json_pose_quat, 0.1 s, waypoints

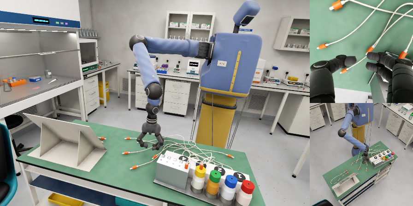R 789 -362 78, 3 1 -100, -28 96 0, 24, tips 0 -24 159, 15 22 160, -15 23 160. Base. Camera 1560 -61 718, -86 -32 -38, -37 93 6
{"arm": {"position": [0.789, -0.362, 0.078], "rotation": [0.015, -0.139, 0.990, 0.002], "gripper": 0.024, "thumb": [0.000, -0.024, 0.159], "index": [0.015, 0.022, 0.160], "middle": [-0.015, 0.023, 0.160]}, "base": [0.000, 0.000, 0.000]}

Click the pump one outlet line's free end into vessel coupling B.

{"arm": {"position": [0.792, -0.347, 0.066], "rotation": [0.022, -0.328, 0.944, -0.010], "index": [0.015, 0.023, 0.160], "middle": [-0.015, 0.023, 0.161]}}
